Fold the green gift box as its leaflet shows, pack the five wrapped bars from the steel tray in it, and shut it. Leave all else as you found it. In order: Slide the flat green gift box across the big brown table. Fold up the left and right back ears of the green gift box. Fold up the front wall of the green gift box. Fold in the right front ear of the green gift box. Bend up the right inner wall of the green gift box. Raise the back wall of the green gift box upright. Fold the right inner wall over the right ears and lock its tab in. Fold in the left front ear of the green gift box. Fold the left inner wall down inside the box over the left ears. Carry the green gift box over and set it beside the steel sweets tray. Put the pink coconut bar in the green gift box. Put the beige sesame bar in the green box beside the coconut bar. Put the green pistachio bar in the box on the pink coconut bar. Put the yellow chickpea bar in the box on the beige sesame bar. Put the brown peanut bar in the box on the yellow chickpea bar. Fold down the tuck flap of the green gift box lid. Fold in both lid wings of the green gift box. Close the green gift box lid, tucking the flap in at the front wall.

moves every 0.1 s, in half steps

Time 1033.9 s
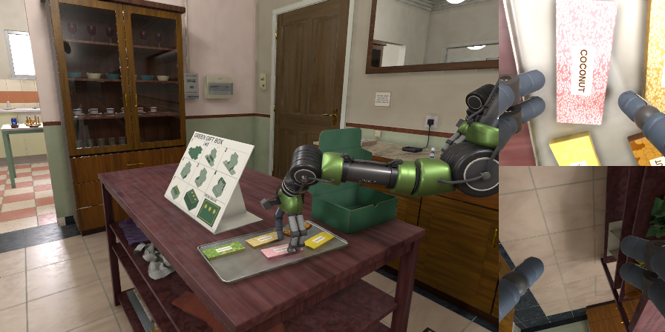C513 R695554538467592520420484442060t500461645i512538647m488538646e740539451 L525596441499600499462501593058t500538645i512463647m488463647e617536406

L501536497
L502526499502498499500
L502514499
hold
hold
hold
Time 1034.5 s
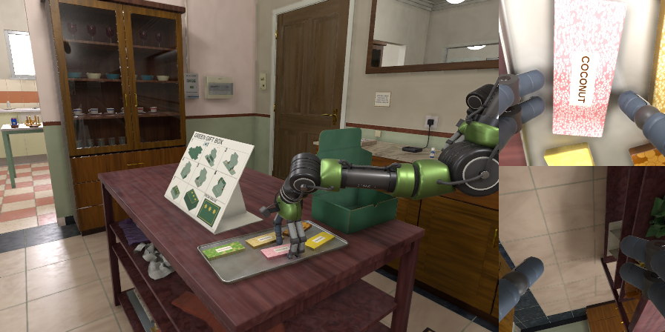C513 R695554538467592520420484442060t500461645i512538647m488538646e740539451 L525599441500600500460500592058t500538645i512463647m488463647e616536406

Lt500495500i500505500m500505500
hold
Lt500495500
Lt500495500i500505500m500505500
Lt500495500i500505500m500505500
Lt500495500i500505500m500505500
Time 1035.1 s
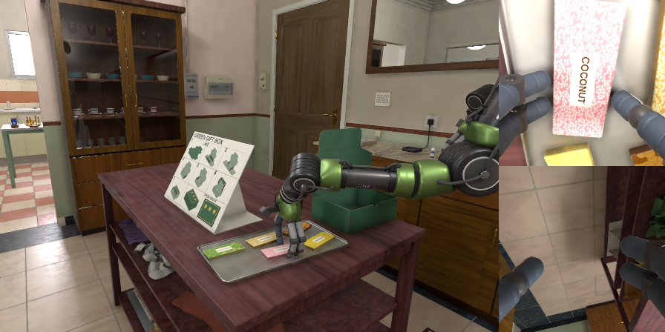C513 R695554538467592520420484442060t500461645i512538647m488538646e740539451 L525599441500600500460500592046t500532645i512468647m488469647e616536406

Lt500495500i500505500m500505500
Lt500495500i500505500m500505500
Lt500499500i500501500m500501500
Lt500495499i500503499m500503499
Lt500492498i500505499m500506499
Lt500491497i500506498m500507498
Lt500491498i500507499
Lm500508499
Li500507499
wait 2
L503478501
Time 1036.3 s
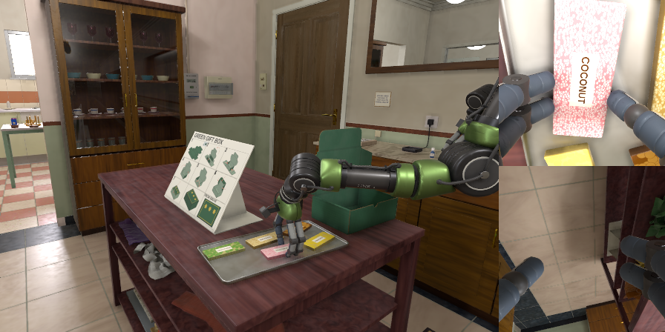C513 R695554538467592520420484442060t500461645i512538647m488538646e740539451 L525599441500600500460500592040t500529645i512471646m488471647e616536406

L509452505500502500500
L534426522501516502500
L564416542501532502500
L596418565500550500500
L616424581500560500500
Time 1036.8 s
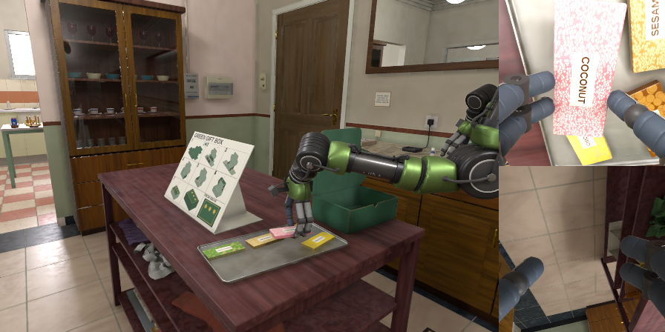C513 R695554538467592521420484442060t500461645i512538647m488538646e740539451 L534585447499600500475500597040t500529645i512471646m488471647e621537406

L629428590499566498500
L632430593499568498500
L634438597499568498500
L633446599502570499500
L631464606501570497500
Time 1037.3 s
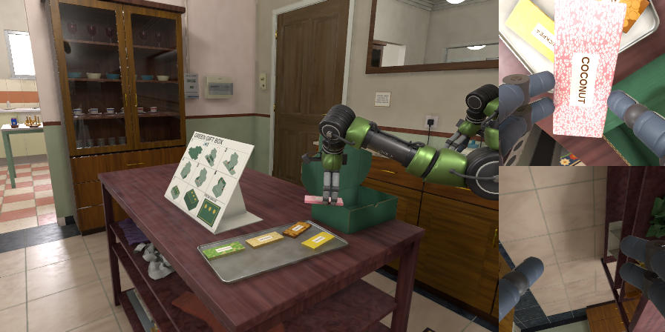C513 R695554538467592520420484442060t500461645i512538647m488538646e740539451 L561571467499600499524501597040t500529645i512471646m488471647e629538408

L630480614501570497500
L630490618501568497500
L629496621501568497500
L628502619501568497500
L620514611501566497500
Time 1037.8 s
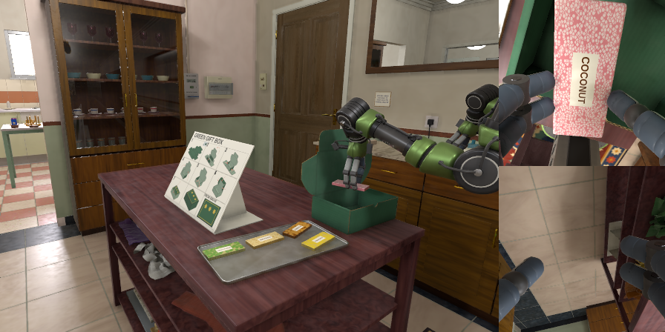C513 R695554538467592521420484442060t500461645i512538647m488538646e740539451 L589568492499600499568501573040t500529645i512471646m488471647e630538415

L593546584502550499500
L561580554502528499500
L532604528
L516612511
L508604503
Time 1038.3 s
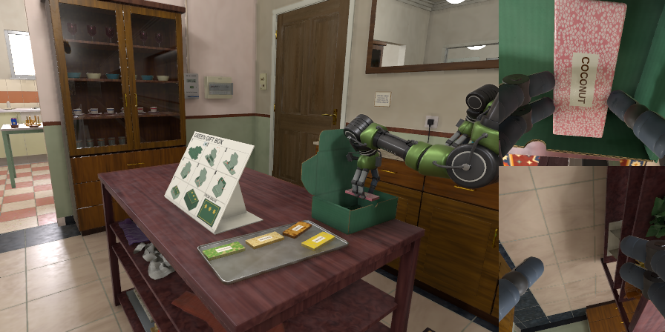C513 R695554538467592520420484442060t500461645i512538647m488538646e741539451 L602581504500600499582501557040t500529645i512471646m488471647e631537420

L507590501
L504570500
L504552500
L502532499
hold
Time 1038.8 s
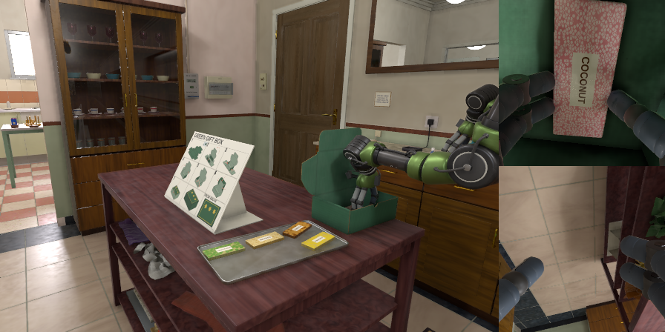C513 R695554538467592520420484442060t500461645i512538647m488538646e740539451 L603598504500600500583500557040t500529645i512471646m488471647e631537419

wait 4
L499500498
hold
hold
hold
Lt500493499i500505499m500506499
Lt500498500i500502500m500502500
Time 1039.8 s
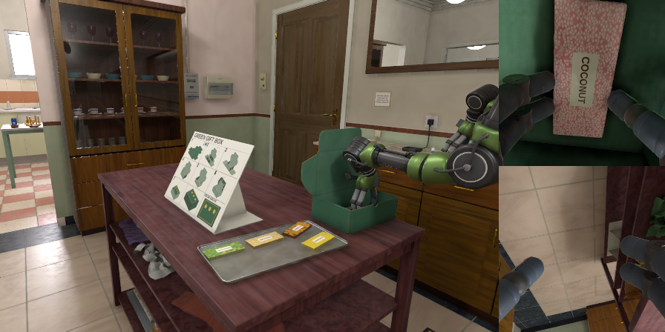C513 R695554538467592520420484442060t500461645i512538647m488538646e740539451 L602599504500600500582500557041t500529645i512471647m488471647e631537419

Lt500501500i500499500m500499500
Lt500502500i500498500m500498500
L501502497t500503500i500496500m500496500
Lt500504500i500496500m500496500
Lt500507500i500494500m500493500
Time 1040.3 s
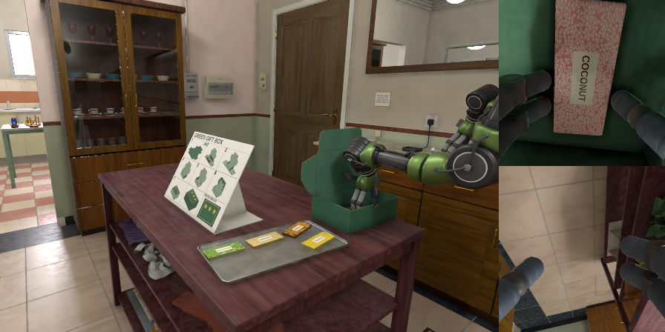C513 R695554538467592520420484442060t500461645i512538647m488538646e740539451 L602599504500600500582500557049t500533646i512467647m488467647e631537419

hold
hold
hold
L500498500
L499480498
L498456496
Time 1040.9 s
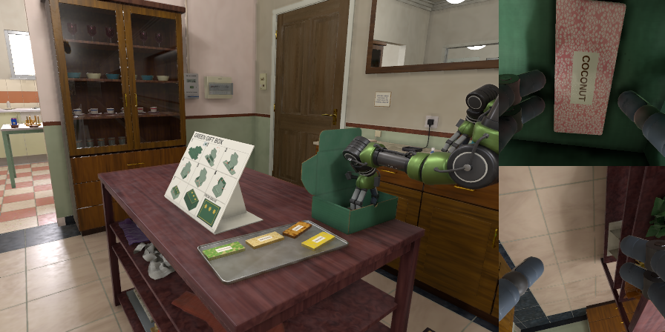C513 R695554538467592520420484442060t500461645i512538647m488538646e740539451 L602598504500600500582500557058t500538646i512464647m488463647e631537419

L495426493
L493404490
L491388489
L487384484
L462398468498488501500
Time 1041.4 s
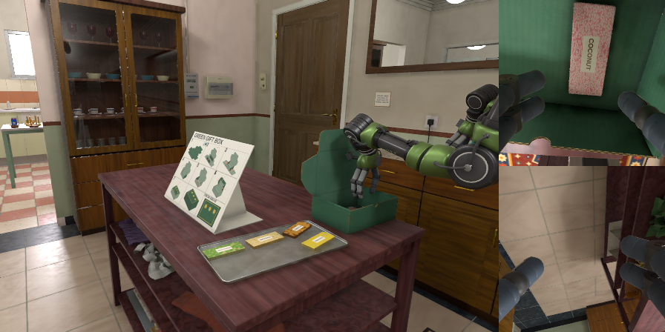C513 R695554538467592520420484442060t500461645i512538647m488538646e740539451 L601578502500600501583500557058t500538646i512463647m488463647e631537419

L435420450498472501500
L402454429499454498500
L381482417499442498500
L369502409500434500500
L365510406498432501500
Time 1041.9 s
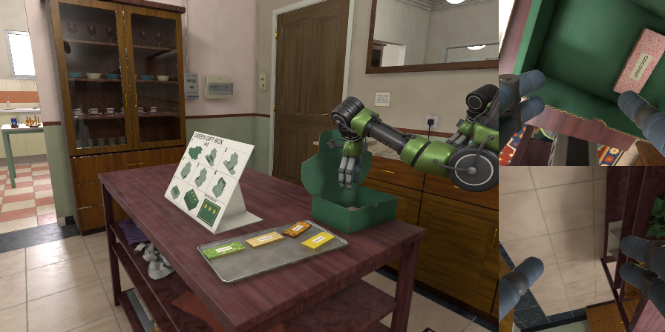C513 R695554538467592520420484442060t500461645i512538647m488538646e740539451 L580567488501600500560499580058t500538646i512463647m488463647e627537415

L363514407499432503500
L361516412499432503500
L358522420499432503500
L354528426499432503500
L352532431499432503500
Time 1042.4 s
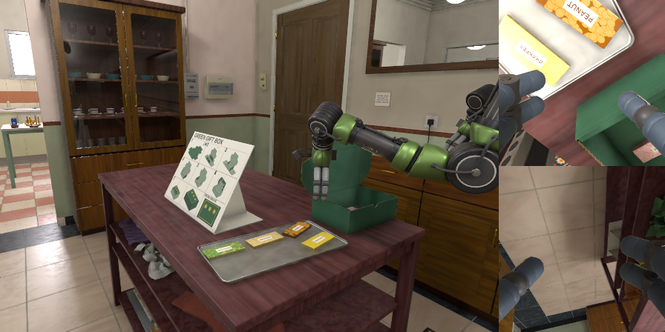C513 R695554538467592520420484442060t500461645i512538647m488538646e740539451 L550571471501600500514500599058t500538646i512463647m488463647e620536412

L351534434499432503500
L352534436501432502500
L351536434501432502500
L349536435499432503500
L358532440499436503500
